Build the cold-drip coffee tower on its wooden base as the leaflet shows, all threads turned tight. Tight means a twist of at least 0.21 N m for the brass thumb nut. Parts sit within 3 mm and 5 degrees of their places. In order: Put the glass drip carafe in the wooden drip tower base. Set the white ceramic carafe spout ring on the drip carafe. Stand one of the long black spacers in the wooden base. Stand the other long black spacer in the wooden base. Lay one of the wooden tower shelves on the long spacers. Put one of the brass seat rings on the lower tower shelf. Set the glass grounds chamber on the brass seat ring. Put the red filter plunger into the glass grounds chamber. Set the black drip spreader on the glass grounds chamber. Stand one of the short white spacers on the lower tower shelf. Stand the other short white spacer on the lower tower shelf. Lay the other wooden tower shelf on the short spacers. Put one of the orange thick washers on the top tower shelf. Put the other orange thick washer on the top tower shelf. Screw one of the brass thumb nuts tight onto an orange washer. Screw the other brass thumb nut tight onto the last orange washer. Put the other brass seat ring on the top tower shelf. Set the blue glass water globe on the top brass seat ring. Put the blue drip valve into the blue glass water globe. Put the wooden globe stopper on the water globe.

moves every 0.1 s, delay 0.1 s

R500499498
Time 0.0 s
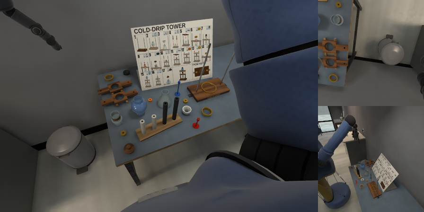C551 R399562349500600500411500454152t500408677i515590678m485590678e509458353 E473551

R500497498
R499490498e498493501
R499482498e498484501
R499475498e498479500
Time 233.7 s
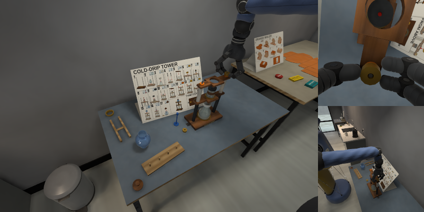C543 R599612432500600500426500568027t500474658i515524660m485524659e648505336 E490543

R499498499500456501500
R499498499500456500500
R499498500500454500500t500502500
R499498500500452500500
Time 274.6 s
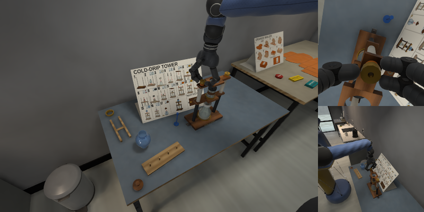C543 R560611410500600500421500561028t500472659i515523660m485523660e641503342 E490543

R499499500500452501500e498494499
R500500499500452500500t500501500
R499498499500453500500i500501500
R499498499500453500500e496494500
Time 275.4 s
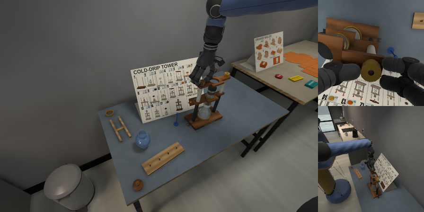C543 R560612411500600500429500430028t500474659i515525660m485524660e638496341 E490543

R499499499500452500500
R498499499500453501500e495492499
R498499499500453501500
R498498499500453500500
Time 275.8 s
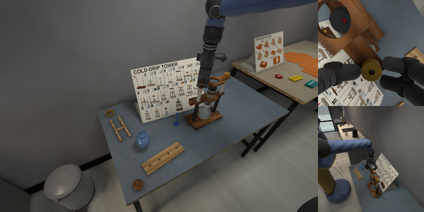C543 R560612411500600500493500400028t500474659i515525660m485524660e635492340 E490543

R499499498500453500500e495492499
R499498499500453500500
R498498498500452500500
R498499498500451501500e495492498
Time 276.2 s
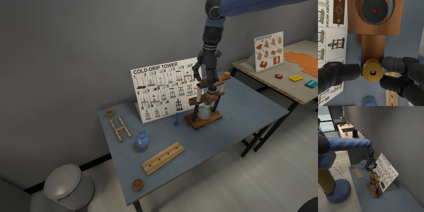C543 R559612411501600500560499420028t500474659i515525660m485524660e633488340 E490543

R499499498500451501500
R499498498501451500500
R499498498500451500500e493490499
R500498498500451500500
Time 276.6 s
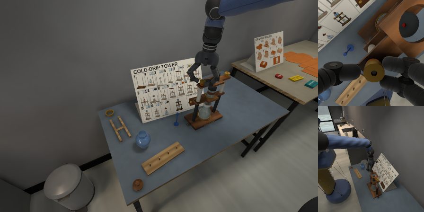C543 R559612410500600500598500482028t500474659i515525660m485524660e630483338 E490543

R499498499500450501500e492489498
R499499498500451501500
R500499498500452500500
R500499498500457500500e498500501
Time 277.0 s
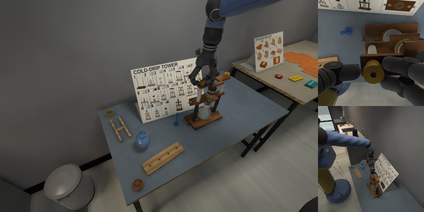C543 R559612410500600500584500554028t500474659i515525660m485524660e626478337 E490543

R499499498500475500500
R499499499500492500500
R499498499
hold
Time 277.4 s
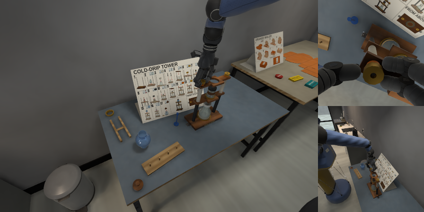C543 R559612410500600500563500578028t500474659i515525660m485524660e626478337 E490543

hold
Rt500501500
R499498498500503500500t500505500i500495500m500495500e505509503
R499498499500507500500e510514504
R500499499500511500500t500504500m500501500e513520506
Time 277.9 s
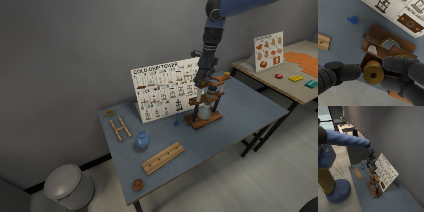C543 R559612410500600500566500575024t500476659i515523660m485523660e629480337 E490543

R498498499501517500500t500499499i500500499m500500499e515525507
R498499499500530500500t500503498i500498499m500496498e515527508
R499499499500542499500t500506496i500496498m500492497
R499499499500548499500t500509495i500493497m500491496
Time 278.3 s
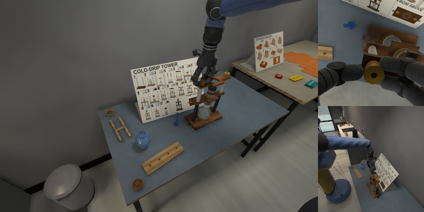C543 R559612410500600500588500547021t500478658i515521659m485522660e634490339 E490543

R498499498500549500500t500509495m500491496
R499498498500549500500t500508496i500493497e505512503
R499498498500549499500t500508497i500492497m500490497
R499498497501549499500m500491497
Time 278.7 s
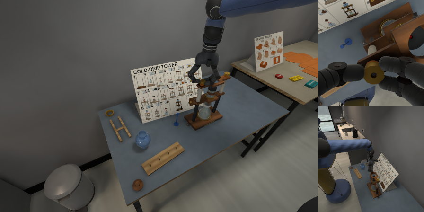C543 R559612411500600500597500475018t500480657i515520659m485521659e636494340 E490543

R498498497501549500500i500493498m500492497e505511502
R498498497500549500500t500507497i500494498m500493497
R498498497500547500500t500506497i500495498m500494498
R498499497500544499500m500495498e500502502
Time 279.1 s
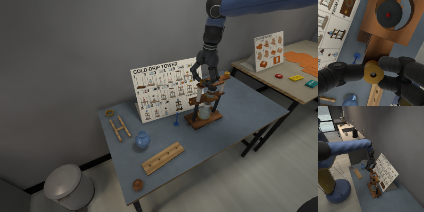C543 R560612411500600500555500416018t500479658i515520659m485521660e639499341 E490543

R497499497500544499500t500505498i500496498
R497498497501546499500i500497499e501505502
R497499497501548499500t500505498m500496498
R497499497500548499500e502509503
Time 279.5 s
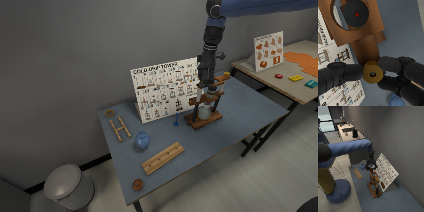C543 R560612411500600500489500401019t500478658i515519659m485520660e639500341 E490543

R497499497500547500500m500497499
R497499497500547500500e503510503
R497499497500547500500
R496499498500546499500e501509504
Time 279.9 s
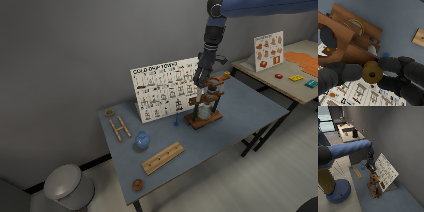C543 R560612411500600500426500433019t500478658i515519659m485520660e641504342 E490543

R496499498500546499500e500506503
R496499498500547499500e501506502
R496499498500547499500e502509503
R496499498500547499500e502509503
